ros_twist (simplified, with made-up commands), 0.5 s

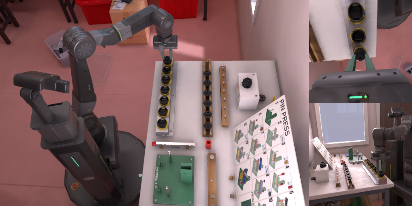R 247 -463 81, 0 0 -100, 22 98 0, 26. Base. Camera -758 -384 1155, 57 1 -82, -13 -99 -11

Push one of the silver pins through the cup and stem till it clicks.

twist: {linear: {x: -0.010, y: -0.022, z: 0.036}, angular: {x: -0.01, y: -0.07, z: -0.04}}
gripper: {position: 0.022}
cmd_vel: {linear: {x: 0.000, y: 0.000}, angular: {z: 0.000}}
